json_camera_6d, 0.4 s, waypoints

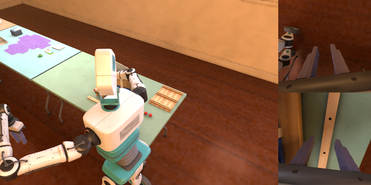R -334 66 1826, 0 75 66, -52 56 -64, 54. L -688 284 1137, 0 75 67, -97 -17 18, 32. Base. Camera 1334, 1 -75 -66
{"right": {"position": [-0.334, 0.066, 1.826], "rotation": [0.851, 0.351, -0.390, -0.525, 0.565, -0.637], "gripper": 0.054}, "left": {"position": [-0.688, 0.284, 1.137], "rotation": [-0.247, 0.644, -0.724, -0.969, -0.167, 0.182], "gripper": 0.032}, "base": [0.000, 0.000, 0.000]}

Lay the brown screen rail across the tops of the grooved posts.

{"right": {"position": [-0.338, 0.111, 1.856], "rotation": [0.851, 0.359, -0.384, -0.525, 0.566, -0.636], "gripper": 0.054}, "left": {"position": [-0.688, 0.284, 1.137], "rotation": [-0.247, 0.644, -0.724, -0.969, -0.167, 0.182], "gripper": 0.032}, "base": [0.000, 0.000, 0.000]}
